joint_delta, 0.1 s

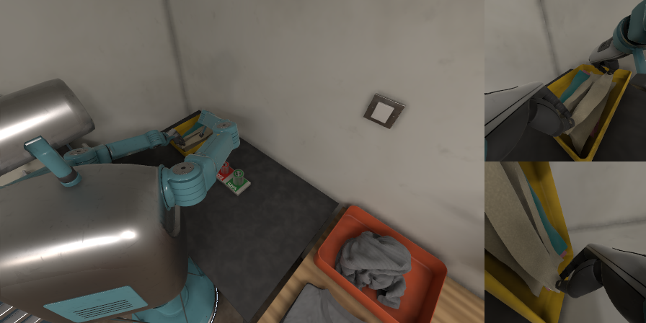R joints 79 35 -96 52 37 -30 19, 716 -373 52, 29 -50 -81, 90 43 6, 0, tips 15 38 124, 17 53 125, 6 44 67. L joints 73 -16 -92 40 33 -38 96, 597 -193 50, 6 -51 -86, -100 -7 -2, 0, tips 15 -40 123, 16 -54 124, 7 -45 63. Torso joints 305. Base. Camera -302 -305 903, 63 -15 -76, -22 -98 1

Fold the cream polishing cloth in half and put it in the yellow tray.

R501508496508509499489500t501502500i500497499m500500499 L498499501511498489504500t501492497i501506498m500500500 B500500500
